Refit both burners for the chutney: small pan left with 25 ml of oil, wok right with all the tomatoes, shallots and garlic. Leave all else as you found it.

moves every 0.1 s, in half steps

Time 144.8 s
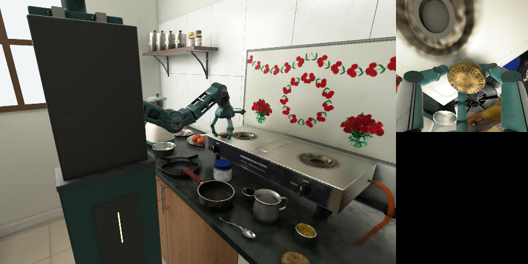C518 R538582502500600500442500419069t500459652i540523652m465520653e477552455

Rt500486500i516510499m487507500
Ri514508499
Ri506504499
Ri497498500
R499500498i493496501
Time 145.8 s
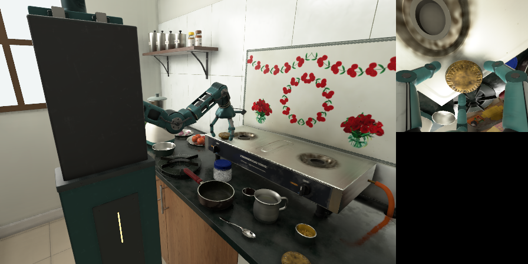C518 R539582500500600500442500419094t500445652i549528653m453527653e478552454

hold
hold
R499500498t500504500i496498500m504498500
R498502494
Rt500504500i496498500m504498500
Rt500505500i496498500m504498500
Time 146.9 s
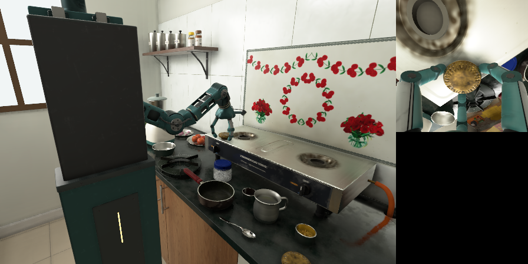C518 R538582500500600500442500419073t500456652i540523653m462522653e477553454

Rt500499500i495497500m504497500
Rt500499500i500500499m505497500
Rm505497500
Ri501501500m505497500
Rt500502500i497498500m503498499
Rt500507499i491495499m507496498
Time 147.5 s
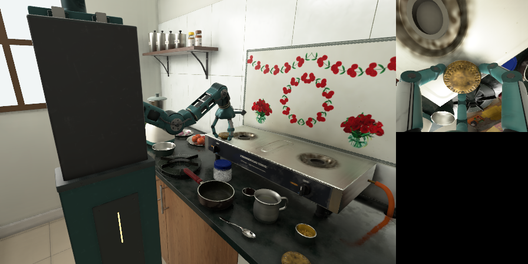C518 R538582500500600500442500419069t500455653i540523652m467519653e477553454

Rt500511498i486492497m511494496
R500500500t500511498i486492497m512493496
hold
R500496500
R500476500
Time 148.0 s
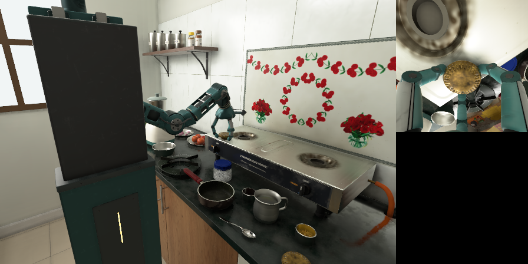C518 R538582500500600500442500419066t500457652i538522652m468518652e477553454

R507454502502500499500
R531442516506500492500t500510498i490494498m509495498
R556442530509502487500t500510498m508495498
R568454537510502483500m508494498
R568470536512502482500t500508498i492495498m509494498
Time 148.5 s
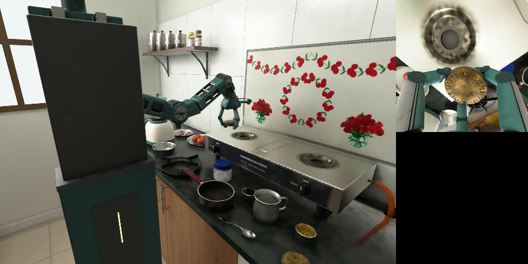C518 R549570505508600505441509419039t500470650i525514650m479512650e482541457

R556482530510502485500t500506499i493495498m507494498
R543486521507502488500t500506499m507495498
R526492514506502492500t500506499i495497499m506495498
R517494508505502495500t500506499i496497500m506495499
Rt500506499m505495499
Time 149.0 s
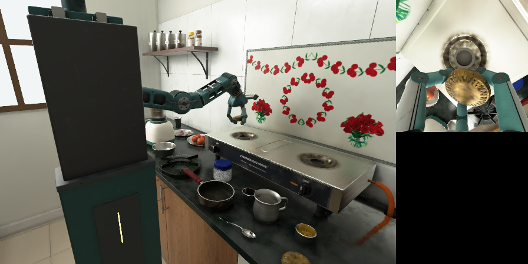C518 R559567511517598511441519421029t500474650i519511649m483510650e485532458

Rt500506499i497498500m505494498
Rt500506499i496497499m506494498
Rt500506499i496497499m506494498
R498500499i496497499m506493498
R479506499497498503500t500505499i495497499m505494498
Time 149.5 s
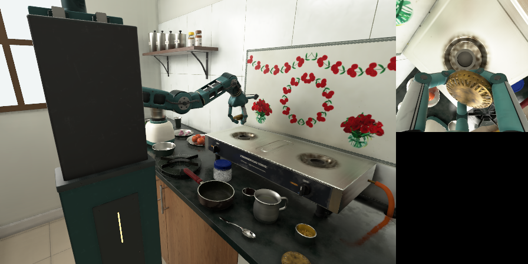C518 R560567511517598511441520421021t500479650i517510649m487508650e485533458

R454514498492494508500m504494498
R427524497488492516500m504494497
R410530495487490520500m504494497
R418538495488492518500m504493497
R437544496490494515500t500505498m504494498
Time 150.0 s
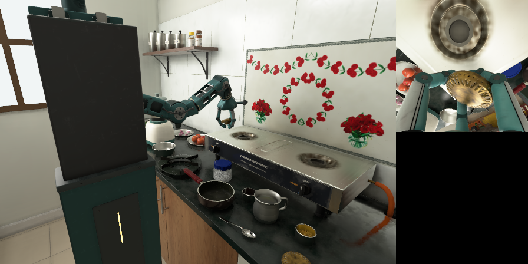C518 R541574510505600503445505417020t500479650i517510650m487507649e479544459

R462544498492496510500m504494498
R483538498m504493498
R496528499m504493497
R500518500m504493497
Rm504493497
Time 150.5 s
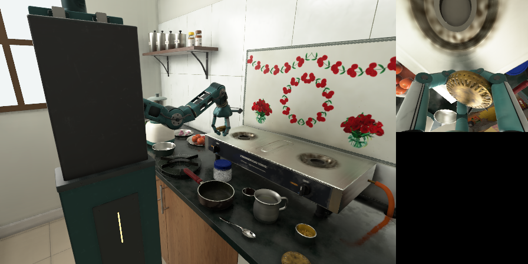C518 R536583510500600500447500415020t500480650i517510650m487507650e477549459

Rm504493497
Ri496498498m504493497
Rm504493497
Rm504493498
Ri496498499m504493498
R498500499t500503499i498499500m502496499
Rt500501500i499500500m501499499
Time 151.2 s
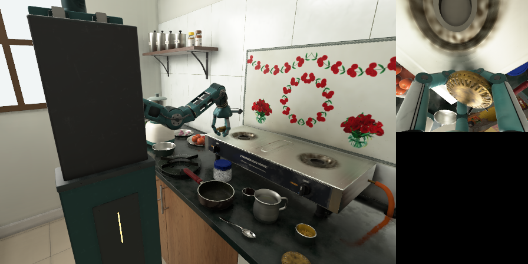C518 R536583510500600500447500415020t500480650i517510650m487507650e476549459

Rt500499500i501500500m500500499
R500498500t500498500i501501500m499501500
Rt500498500i502501500m499501500
Rt500497500i502501500m498501500
Rt500490501i509505501m488507501
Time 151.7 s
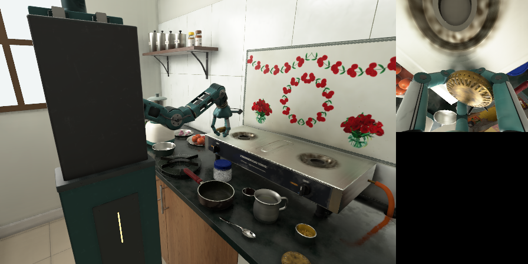C518 R536583510500600500447500415026t500477650i520511650m485509650e476550459

Rt500481501i517510501m479512501
Rt500473501i524514501m472516500
Rt500469499i528516499m469518498
Rt500485500i518510500m476514498
Rt500497501i510506500m490506500
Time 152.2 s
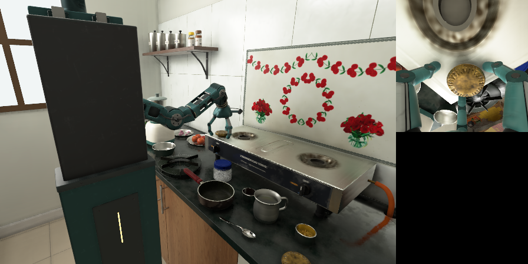C518 R536583509500600500447500415098t500442651i549528651m450529650e476549459

Rt500505501i498499501m503498502
Rt500504501i495497501m508496502
Ri493496501
R500498500i494497501m505497501
R500496500m504498501
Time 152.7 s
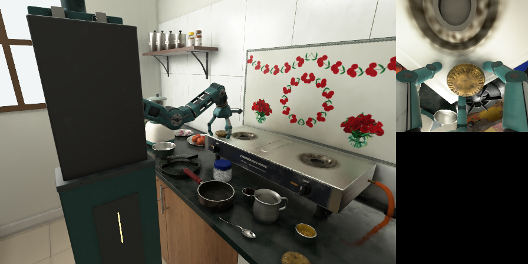C518 R536583509500600500447500415090t500447652i546526653m453527652e476549459

R500494500m502499500
R500492500i501500500
R500494500m499500500
R500496500
hold
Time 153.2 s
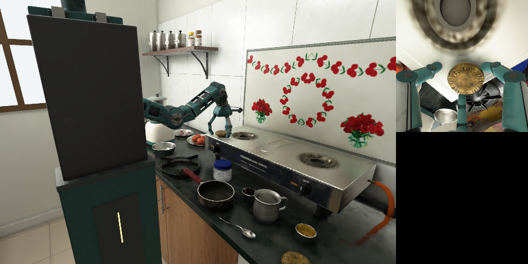C518 R536581510500600500447500415088t500447653i545526653m455526652e477549459

hold
hold
R496500493t500505500i496498500m504497500
R492500486t500511500i491495500m509495500
R494500487t500512500i490494500m510494500
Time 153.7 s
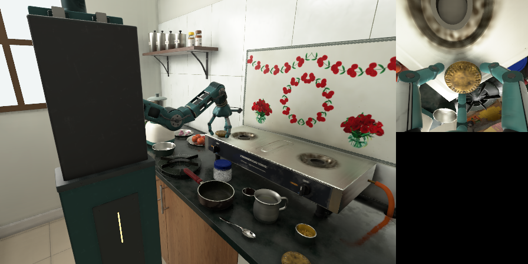C518 R535582508500600500447500415076t500454653i540523653m460523653e476550458

Rt500503499i495497499m504497499
R500500500t500506499i491495498m508495498
Rt500509498i487493497m512493497
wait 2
Rm510494498
hold
R500494500
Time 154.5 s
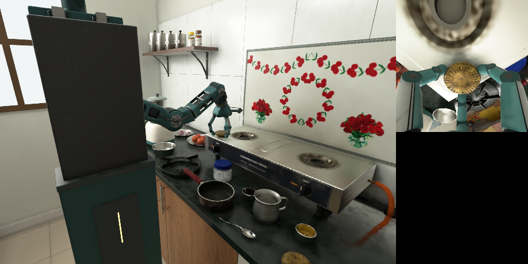C518 R535582508500600500447500415067t500458652i537521652m464521652e476551458

R502472499
R513448501501500498500
R545440504508504490500
R574448507512508484500
R591462506514510482500
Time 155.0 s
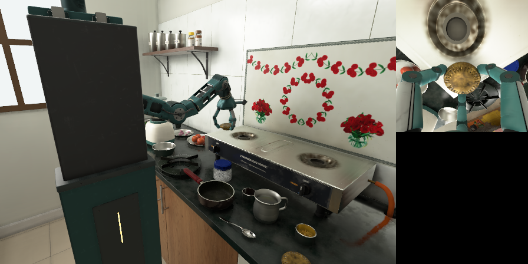C518 R544571509507600504444507417067t500458652i537521652m464521652e481542459

R589474507514510482500
R572484505510508483500
R551488505509506487500
R532492504506504490500
R519494501504502493500
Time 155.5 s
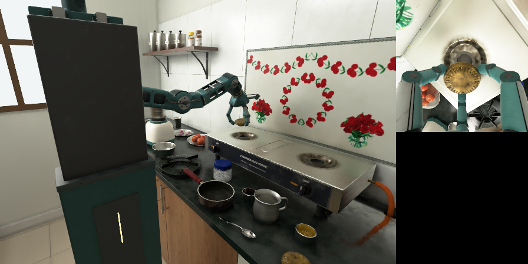C518 R562566510519597512441521422067t500458652i537521652m464521652e486531457

hold
R502500499
hold
hold
R502522499
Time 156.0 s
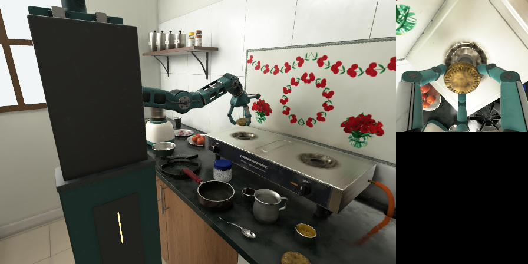C518 R563566511521597513441523422067t500458652i537521652m464521652e486532457

R506548498
R508562498
R508556500
R506548498
R504534499i489492497m510493498
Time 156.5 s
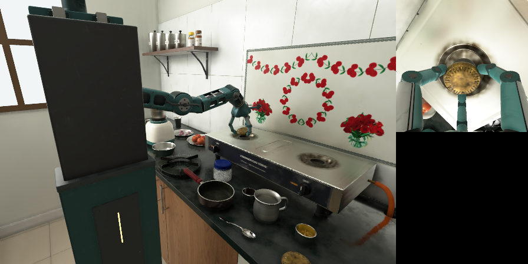C518 R565580511520597513441523422067t500458652i537521652m464521652e486533456

R501522498i489492497m510493498
R502514499i489492497m510493498
R500508500i489492497
R500500500i490492497m510493497
Ri490492497m510493497
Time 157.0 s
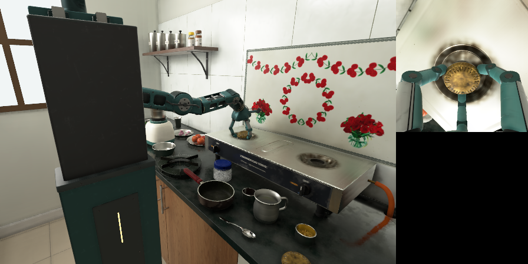C518 R565584510521597513441523422067t500458652i536521652m464521652e486533456

Ri490492497m510493497
Rt500506498i492494498m507495498
Rt500502500i497498500m502498500
Rt500499500i501500500m499500500
Rt500499500i501501500m499501500
Rt500498500i502501500m498501500
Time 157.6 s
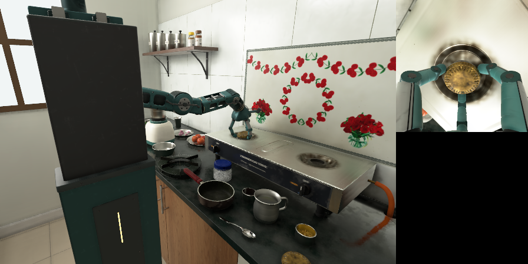C518 R565584510521597513441523422071t500456652i538522652m463522652e486533456

Rt500498500i502501500m498501500
Rt500495500i504503500m495503500
Rt500492500i507504500m492505500
Rt500493500
R498502501m492505500
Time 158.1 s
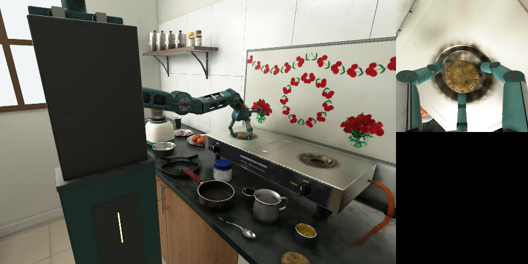C518 R566584510521597513441523423083t500448652i544525652m459524652e486533456

Rm492505500
Ri503502500m491505500
Ri504502500m490506500
Rm489506500
Ri505503500m489507500
Rm488507500
Rm487507500
Ri506503500m487508500
Ri506504500m486508500
Ri507504500m486508500
Rm485509500
Ri508504500
Rm485509499
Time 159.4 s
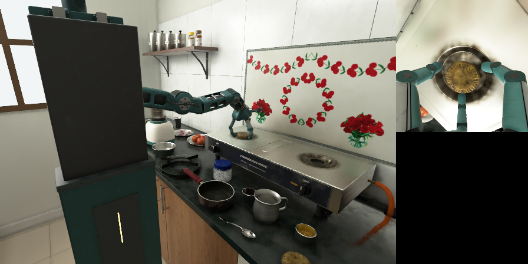C518 R566583510521597513441524423088t500447652i545526652m455526653e486532456

Ri507504500
R494504500i507504500
R494488500i507504500
R494470500i507504500m485508498
R496456499i502501500
R496448499i496498500m492505498
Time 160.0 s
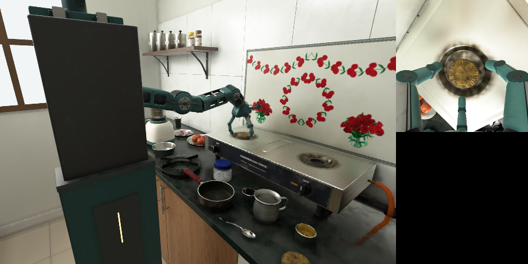C518 R565578510521597513441523422102t500447652i552530653m443533652e486532456

R499454498i495497500m506497500
R500466500i495497500m511494501
R500478500m511493501
R500484500
R500492500
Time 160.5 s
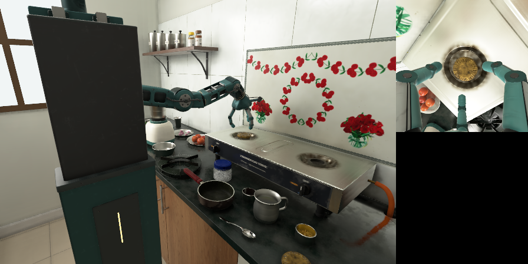C518 R565570510521597513441523422091t500447652i546527653m452528652e487529457

Rm502499500
hold
hold
R485500483499502502500t500497500i503501500m498501500
R467500463499504502500
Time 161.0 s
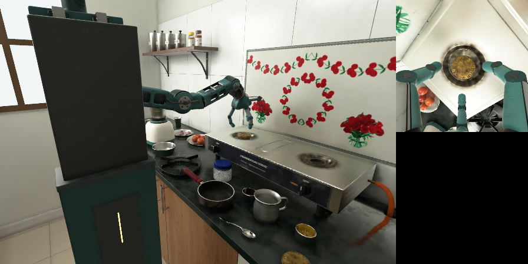C518 R563569508520597512440522423092t500446652i547527653m453527652e486532456

R451504441499508504500
R439506427498510507500
R435512420496512507500
R433516421496512507500
R433520421496512507500
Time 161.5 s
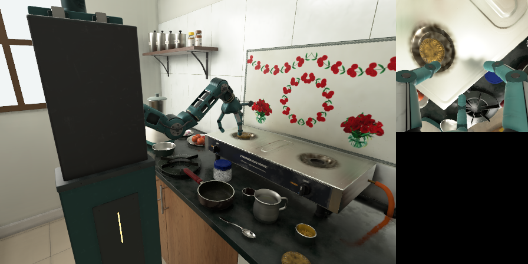C518 R547572489517598509432518429095t500444652i549528653m452528652e479556448

R433522423496512507500
R433526423496512507500
R435528422496510507500
R435532422494510508500
R436532424494510508500
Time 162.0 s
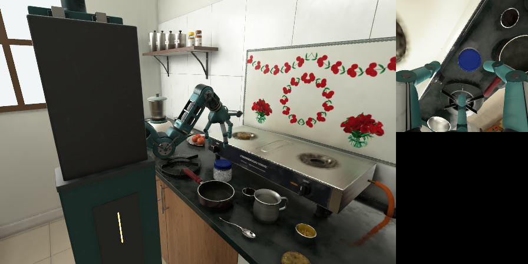C518 R529579468513599504425513435095t500444652i549528653m452528652e469572438

R436532424496510507500
R436532424496510507500
R436534424494510508500
R435534422494512508500
R436532424496512507500
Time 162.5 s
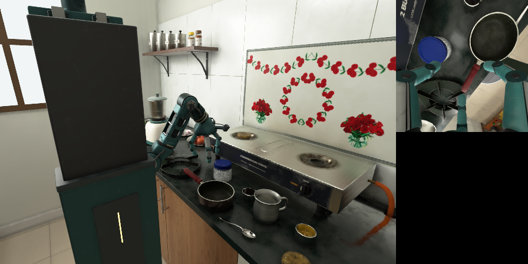C518 R512588448508600500418507443095t500444652i549528653m452528652e457583428

R438530426498512507500
R447526436498510507500
R460520453498508507500
R479512475499506504500
hold
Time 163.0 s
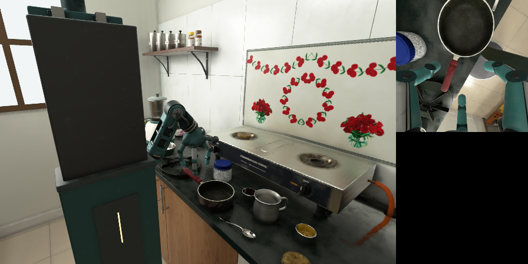C518 R501593435504600499414503449095t500444652i549528653m452528652e447589421

R500500500
hold
R500500500
B495500500
B487500500
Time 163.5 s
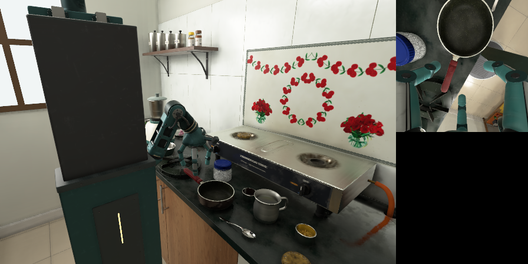C518 R502593435504600498414502449095t500444652i549528653m452528652e447589420

B477500501
B468500501
B460500501
B452500502
B446500502
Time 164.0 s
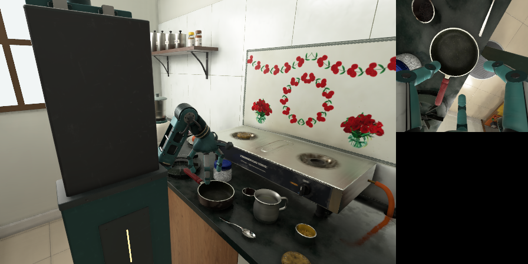C518 R514593418504600498414502449095t500444652i549528653m452528652e458589405

B440500502
B436500503
B432500503
B430500503
B429500503
